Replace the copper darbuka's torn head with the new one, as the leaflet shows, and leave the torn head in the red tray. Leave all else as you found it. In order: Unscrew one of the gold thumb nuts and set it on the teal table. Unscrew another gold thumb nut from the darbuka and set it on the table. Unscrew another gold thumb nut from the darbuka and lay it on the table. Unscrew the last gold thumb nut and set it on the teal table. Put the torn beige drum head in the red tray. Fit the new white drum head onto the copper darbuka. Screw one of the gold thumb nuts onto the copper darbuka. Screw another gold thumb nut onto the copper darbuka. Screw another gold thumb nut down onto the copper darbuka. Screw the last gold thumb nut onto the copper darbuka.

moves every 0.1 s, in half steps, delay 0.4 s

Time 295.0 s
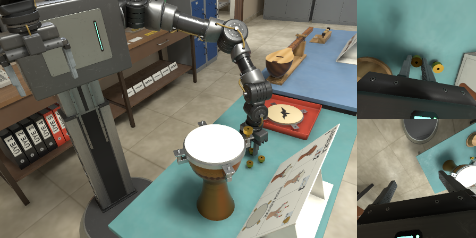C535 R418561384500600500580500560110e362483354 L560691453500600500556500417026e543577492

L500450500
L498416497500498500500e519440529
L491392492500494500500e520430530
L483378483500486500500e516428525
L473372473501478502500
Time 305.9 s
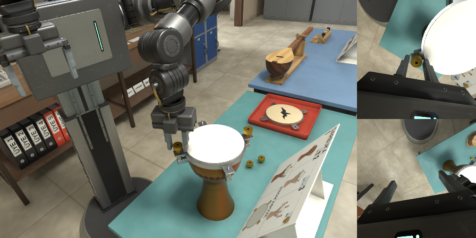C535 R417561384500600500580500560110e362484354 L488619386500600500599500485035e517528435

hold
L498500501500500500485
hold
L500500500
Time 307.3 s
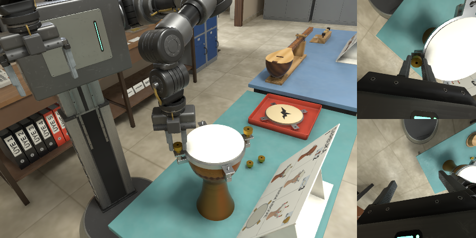C535 R418561384500600500580500560110e362484354 L488619386500600500600500498027e518528435

L500500500500628500500
L500500500499626498500
L500500500499626498500e482472496
L500500500500626500500
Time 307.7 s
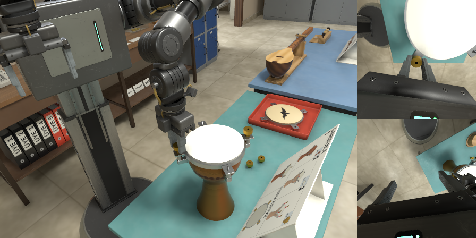C535 R417561384500600500580500560110e362484354 L488619386500600500554500416027e516523434

L500500500500626500500
L500500500500626500500e494492499
L500500500500626500500e499500498
L500500500500626500500e499500498
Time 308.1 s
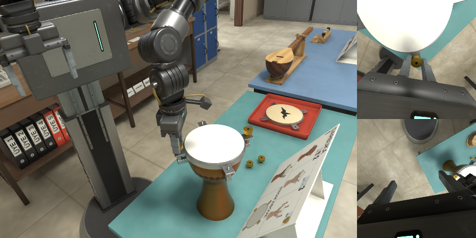C535 R417561384500600500580500560110e362484354 L488619386500600500469500405027e513518434

L500500500500626500500e499500498
L500500500500626500500e500500500
L500500500500626500500e504504502
L500500500500626500500
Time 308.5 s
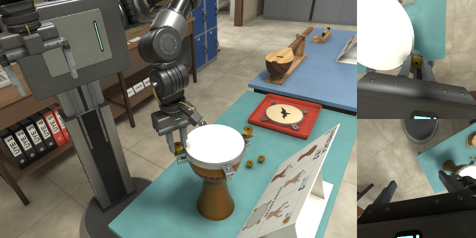C535 R417561384500600500580500560110e362484354 L488619386500600500407500463027e511515433

L500500500500628500500e501500502
L500500500500626500500
L500500500500626500500e504502502
L500500500500626500500
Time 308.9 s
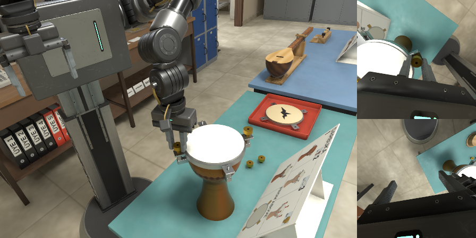C535 R417561384500600500580500560110e362484354 L488619386500600500413500549027e511515433

L500500500500626500500
L500500500500602500510
L500500500500552500508
hold
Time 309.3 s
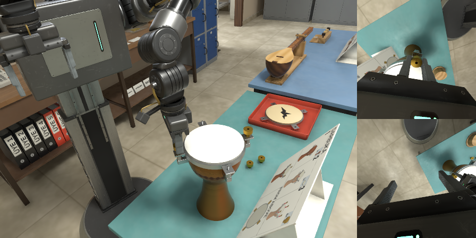C535 R417561384500600500580500560110e362484354 L488619386500600500482500598027e510515433

hold
L500500500500474500500
L500500500500426500500
L500500500500388500500
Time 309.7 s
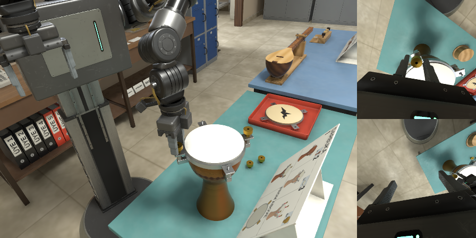C535 R417561384500600500580500560110e362484354 L488620386500600500538500592035e508513433

L501500502500376500500
L500500500500374500500
L500500500500376500500
L500500500500374500500
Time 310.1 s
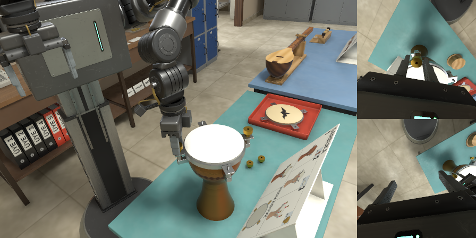C535 R417561384500600500580500560110e362484354 L488619386500600500517500598035e509514433

L500500500500374500500
L500500500500374500500
L500500500500374500500e507520500
L498500501500376500500
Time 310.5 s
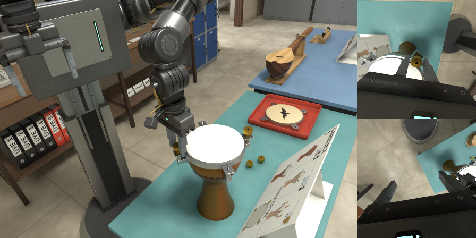C535 R418561384500600500580500560110e362484354 L488619386500600500427500569035e513520434

L500500500499374498500
L498500501500374500500e503508500
L500500500500374500500
L500500500500374500500e496494498
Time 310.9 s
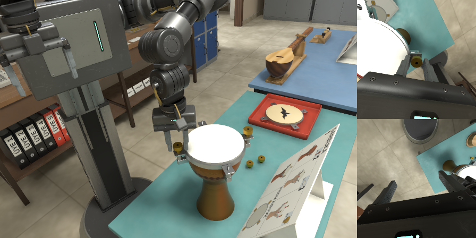C535 R418561384500600500580500560110e362484354 L488620386500600500401500488035e516525434

L500500500500374500500e500500500
L500498500500374500500e497494500
L500500500500374500500e500500500
L500500500500374500500e499500498
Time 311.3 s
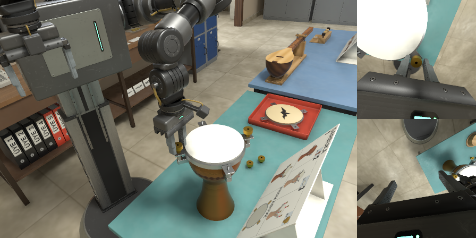C535 R417561384500600500580500560110e362484354 L488620386500600500447500415035e517528435

L500500500500374500500e500498500
L500500500500376500500
L500500500500374500500e501498502
L500500500500374503500e501500502
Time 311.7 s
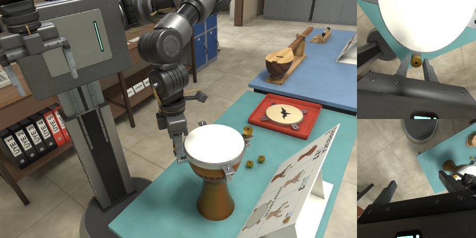C535 R417561384500600500580500560110e362484354 L488620386500600500521500402035e517527435

L498498501500374500500
L500500503500400500500e503506500
L500500500500446500500
hold
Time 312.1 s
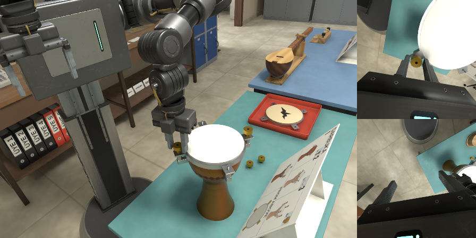C535 R418561384500600500580500560110e362484354 L488620386500600500593500464035e517528434

hold
hold
L500500500500502500486
hold
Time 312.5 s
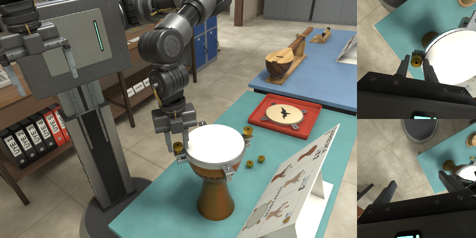C535 R418561384500600500580500560110e362483354 L488619386500600500598500520035e517528434

hold
hold
hold
L498500501500500500493
L498500501500526500504
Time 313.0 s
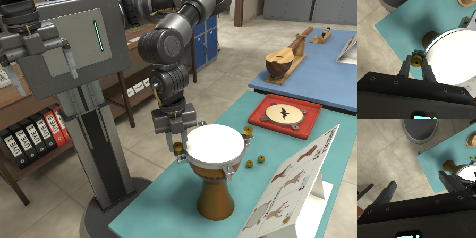C535 R417561384500600500580500560110e362483354 L488620386500600500598500520027e517528434

L498500501500572500500
L501500502500610500500e493478500
L501500502500624500500
L501500502500626500500e486470498
L501500502500626500500
L501500502500626500500
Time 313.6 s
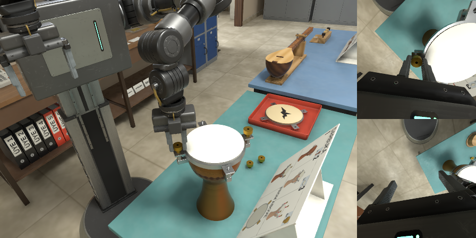C535 R418561384500600500580500560110e362483354 L488620386500600500600500507027e517527434

L501500502500626500500
L503500500500626500500e482472496
L502500499499626498500
L502500499499626498500
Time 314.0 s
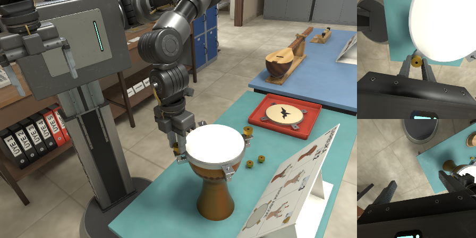C535 R417561384500600500580500560110e362484354 L488620386500600500563500422027e515522434

L502500499499626498500e492488499
L502500499500628500500e500498500
L502500499500626500500e500500500
L502500499499626498500e500500500
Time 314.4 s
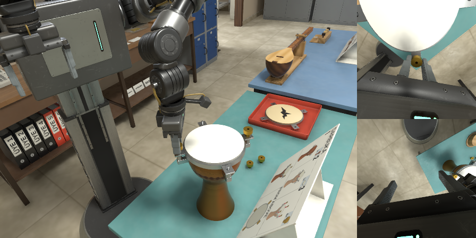C535 R417561384500600500580500560110e362484354 L488620386499600500480500402027e512517433

L500500500499628498500e500500500
L500500500500626500500e504504502
L500500500500626500500
L500500500500624500500e500502500
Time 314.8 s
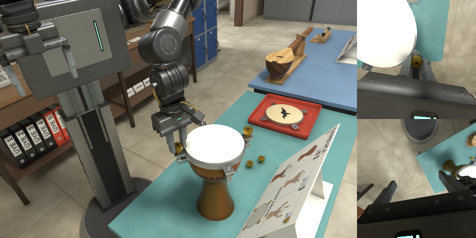C535 R417561384500600500580500560110e362483354 L488620386500600500412500453027e510515433

L500500500500626500500
L500500500500626500500e503502500
L498500501500628500500
L498500501500626500500e503504500
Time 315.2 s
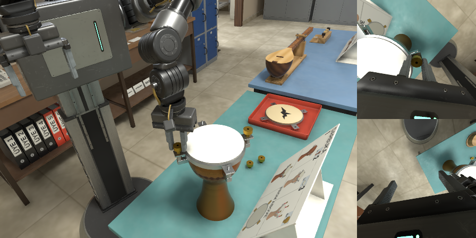C535 R418561384500600500580500561110e362484354 L488620386500600500408500539027e511515433

L498500501500626500500
L498500501500600500510
L498500501500554500508
hold
